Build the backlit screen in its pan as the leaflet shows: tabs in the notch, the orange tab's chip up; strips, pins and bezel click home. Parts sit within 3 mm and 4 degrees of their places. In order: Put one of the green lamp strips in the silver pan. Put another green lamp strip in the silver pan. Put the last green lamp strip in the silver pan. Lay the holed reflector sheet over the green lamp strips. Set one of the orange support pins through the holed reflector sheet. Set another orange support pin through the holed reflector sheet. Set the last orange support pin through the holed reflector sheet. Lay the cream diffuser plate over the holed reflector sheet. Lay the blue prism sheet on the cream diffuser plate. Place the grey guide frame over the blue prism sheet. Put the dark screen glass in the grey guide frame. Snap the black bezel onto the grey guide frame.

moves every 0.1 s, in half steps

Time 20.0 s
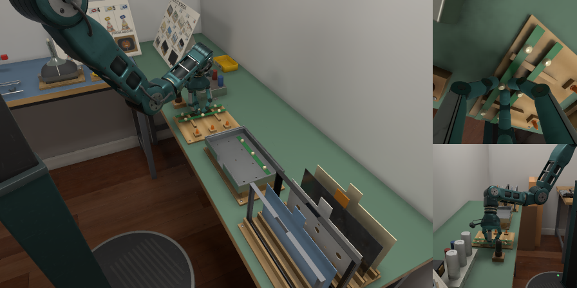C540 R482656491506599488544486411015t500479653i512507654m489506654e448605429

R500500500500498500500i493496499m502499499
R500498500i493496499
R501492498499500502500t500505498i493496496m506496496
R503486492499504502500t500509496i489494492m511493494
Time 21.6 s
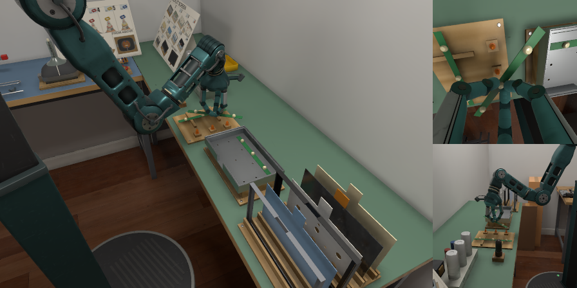C540 R498638458496599488474487404005t500481652i506503652m494504651e449610415

R531490433498536499500
R532494431498536499500
R532496431498538499500
R533498429500538500500
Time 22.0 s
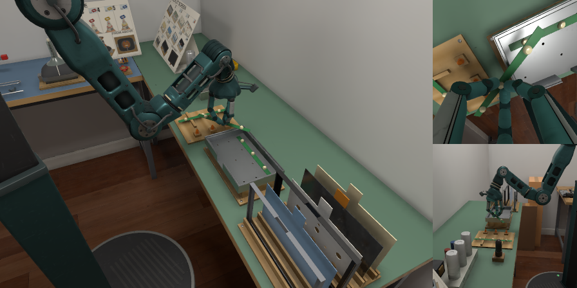C540 R505637444492599489449486415005t500481652i506503652m494504651e450611409

R533500429500538500500
R533502429500538500500
R530502430497538501500
R530504430497536501500
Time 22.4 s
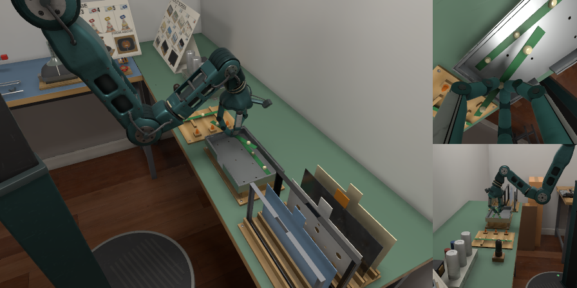C540 R511637429489599491427486433005t500481652i506503652m494504651e451611404

R529506432498536499500
R527510438498534499500
R523518449500528500500
R516526461500520500500
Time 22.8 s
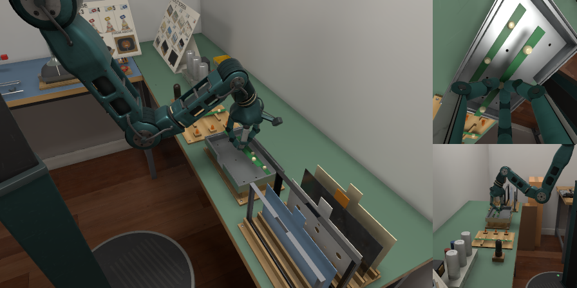C540 R517640417487599494414486451005t500481652i506503652m494504651e452611401

R508528479499512497500
R503526492
R501516498
hold
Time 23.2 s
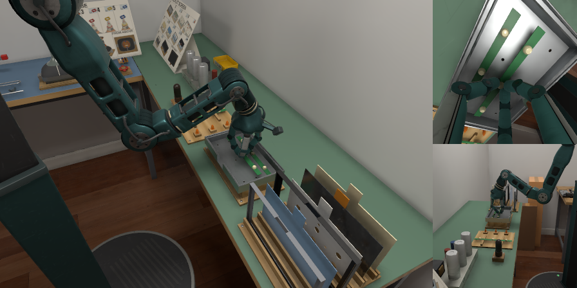C540 R518645415487599494412486454005t500481652i506503652m494504651e450612399

R500500500500500500500
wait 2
R500500500500500504500
R501502498502502507500
R499504497501502509500
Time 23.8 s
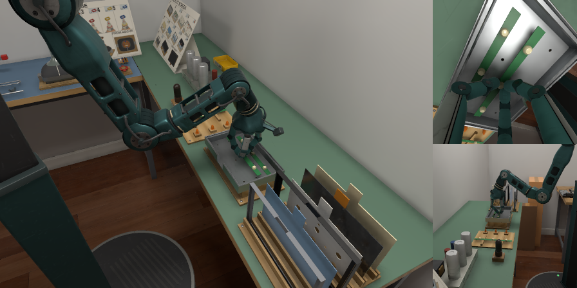C540 R518645415485599495412484455005t500481652i506503652m494504651e451611399

R499506497501502509500
R501506498
R500508500501500503500
R498508499499500502500
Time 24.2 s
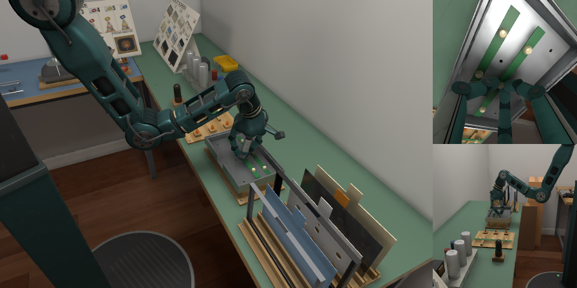C540 R517646414480598496413480456005t500481652i506503652m494504651e453611399

R498508499
hold
R500504500
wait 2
Rt500505498i494496496m506496496
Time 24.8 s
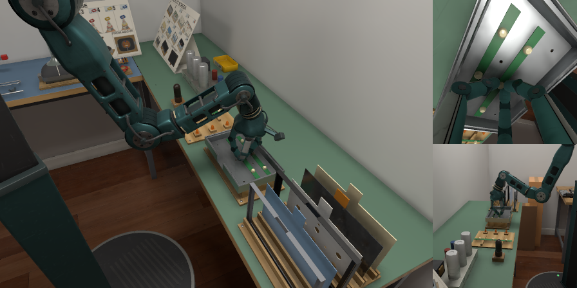C540 R517647414480598495413480456005t500482651i506503652m494504651e453611399

Rt500500501i499500500m501500500
Rt500499500i501501500m499500500
Rt500498500i501501500m499501500
Rt500497500i502501500m498501500
Rt500496500i502501499m498501499
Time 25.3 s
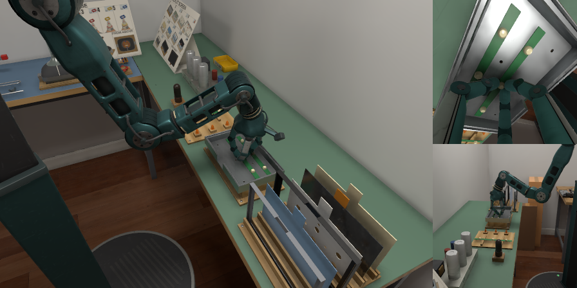C540 R517647414480598495413480456008t500481651i508504652m492505652e453611399

Rt500494501i504502500m496502500
Rt500493501m497502500
Ri502501500m498501500
Rt500493502
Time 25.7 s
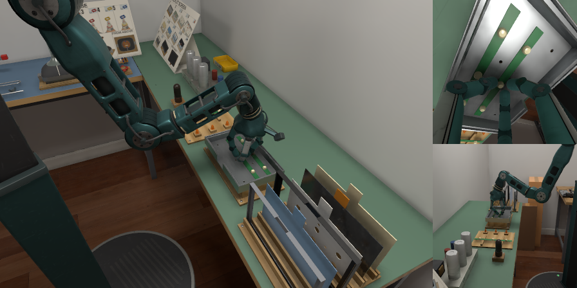C540 R517647414480598495413480456015t500478650i511506652m489507651e453611399

R500500500
R499494502501498498500
R501490503503494491500t500500502i497499501m502499501
R501490503506488483500
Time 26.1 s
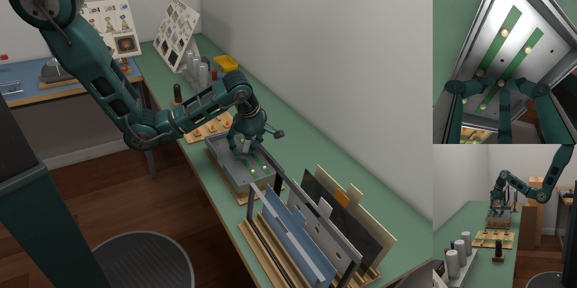C540 R518646414485599496413485453016t500474652i510506652m489506652e451611399

R501492503506486479500t500505500i497498501m502499501
R501496503506486477500t500505500i496498500m503498501
R501500503507488481500t500505500i495497500m504498500
R500504500503492491500t500505500m504498500
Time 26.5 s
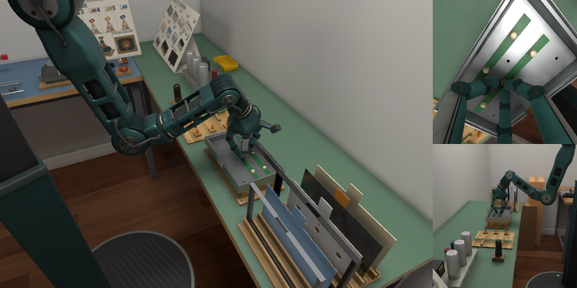C540 R518645415499600500417499444007t500481652i506504653m492505653e444613397

R500506500t500505500m505497500
R502508501t500505500
R500514500500500500500t500505500
R500522500t500505500m502499499
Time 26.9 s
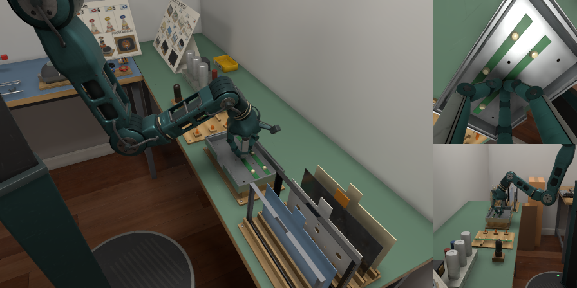C540 R518646415500600500417500444001t500487652i505503653m494504654e443614397

R500530500t500505500i499499499
R500534500t500505500
R499536502t500501500m502499499
Rt500504498i494496497m507496496
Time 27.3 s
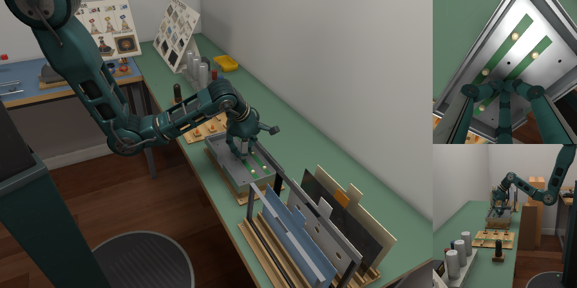C540 R518647415501600500417501444000t500490653i506503652m493504652e443614397

Rt500505497i492495496m509495495
Rm509495496
hold
R501524503
R501510503
R500492506499498504500
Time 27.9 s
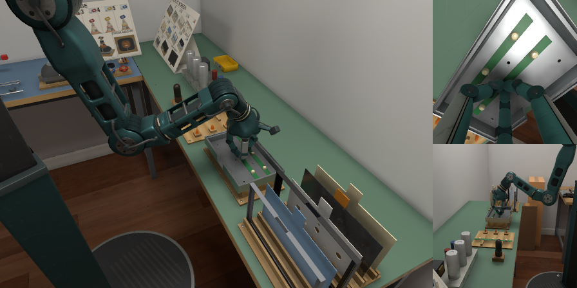C540 R518647415500600500417500444000t500491652i506503652m494504653e443614397

R498472512499494502500
R494462528500486500500t500501500i495497498m504498498
R487464540497476501500t500499501i502501500m497501500
R482474553495470502500t500493501i507504500m493504500
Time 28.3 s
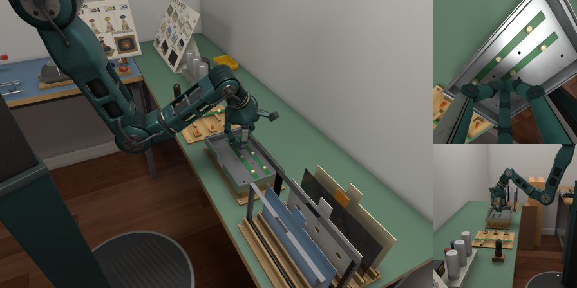C540 R516640421499600498425498433001t500490653i507504653m493504653e446613399

R481484561495464502500t500488500i511506499m489506499
R482490566497462503500i511506500m490506500
R480494565497462503500
R476496566497462503500t500498500i504502500
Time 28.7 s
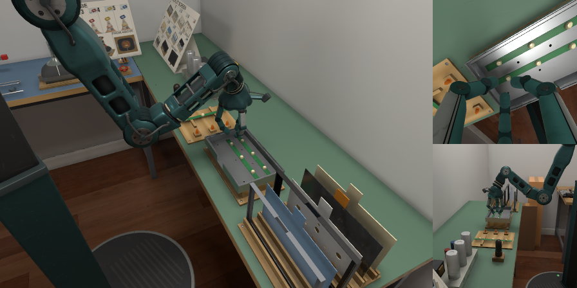C540 R512638435499600494447495416024t500479652i518510653m483510653e449612403

R474500565497462503500
R474502565497460501500
R474504565497460501500
R472508564497462503500
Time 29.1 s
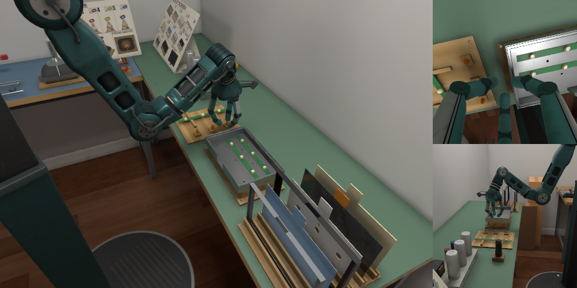C540 R506638449500600491473491404026t500478653i518511652m482510653e450611408

R470510564497462503500
R468510563497462501500
R466512564497460501500
R464516563497460501500
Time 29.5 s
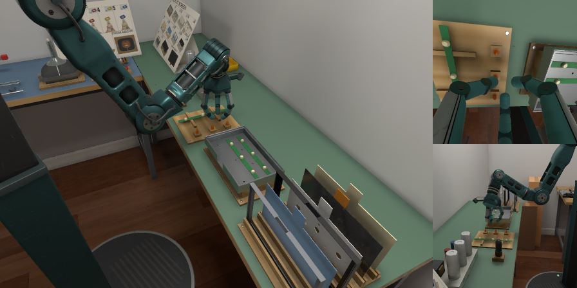C540 R499641462501599488502488401026t500478653i518511652m482510653e451609414

R464516563497462501500
R463518561499462502500
R460518562499462502500
R462522556499464502500
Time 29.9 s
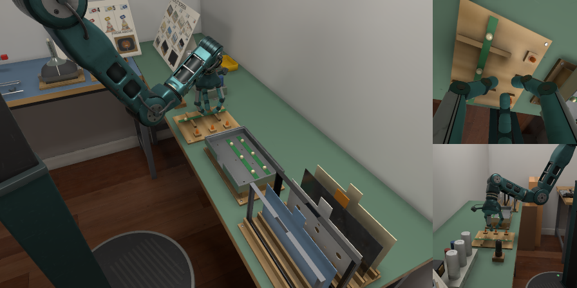C540 R491645475504599487530487405026t500478653i518511652m482510653e450608421

R466526551499468502500
R473528539499474502500
R482526525500484500500
R491520512500492500500
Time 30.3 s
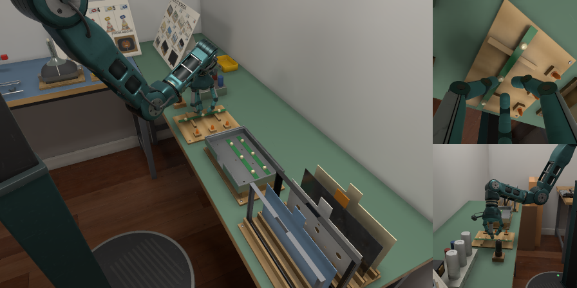C540 R486650483506599487545486412026t500478653i518511652m482510653e449606425

R499510504
hold
hold
hold
R500508500500502500500
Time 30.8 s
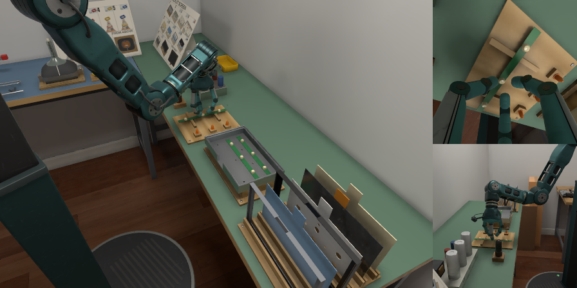C540 R486651483505599487545486412026t500478653i518511652m482510653e449606425

R501514498501506498500
R501518498501506498500
R500516500t500503500i498499500m503498500
R500512500t500505500i496498500m505497500
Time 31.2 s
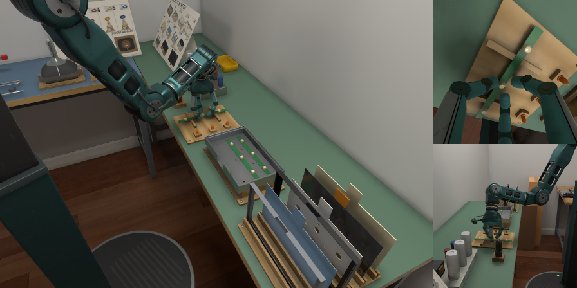C540 R486655483506599487542486410023t500480653i518510652m483510653e448607424

R500508500t500505500
Rt500505500i496497500m505497500
R500500500502498501500t500500499i495497500m505497500
Rt500500499m506497499
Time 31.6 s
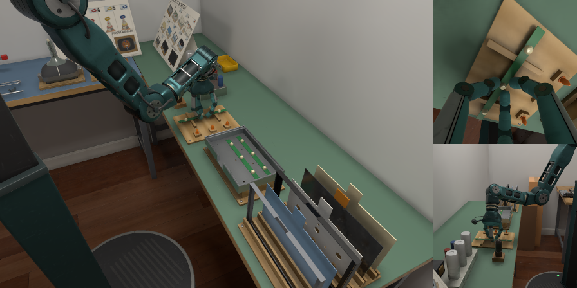C540 R486655483506599488543487411017t500482653i514508653m487508654e448607424

R500502500500498500500i494497499m507496499
Ri494497499m507496499
R499502502500498500500t500501500i494497499
Ri494497499m507496498
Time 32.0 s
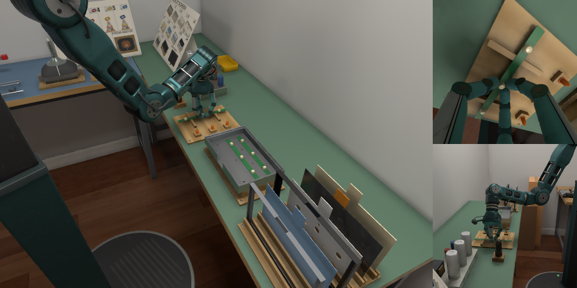C540 R486655483506599488544487411012t500480653i510506653m491505654e448607424

R500500500499498502500i494497499
R501492496t500503499i498499499m504498498
R503486492500504500500t500508497i493496496m508496495
R506476483500514500500t500511495i489494493m512493492
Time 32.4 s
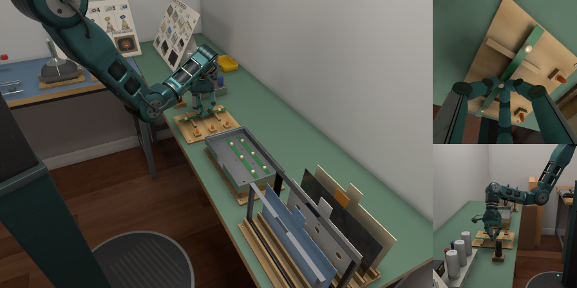C540 R486653482505599488542487410006t500481653i507504652m494503653e449607424

R509468471500522500500t500513494i487492491m515492490
R512466462500528500500
R515468454498534499500
R517470449498536499500
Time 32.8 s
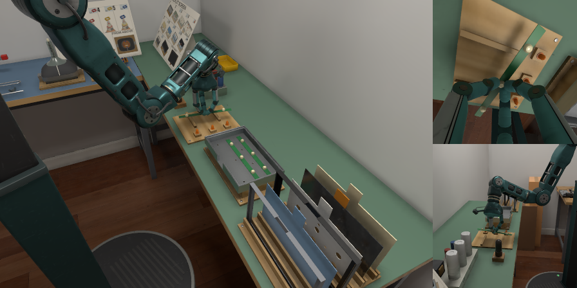C540 R489646473503599487522487403005t500481653i506504652m495503652e448609420

R518470447500538500500
R516474446500538500500
R518474445498538499500
R519478443498538499500
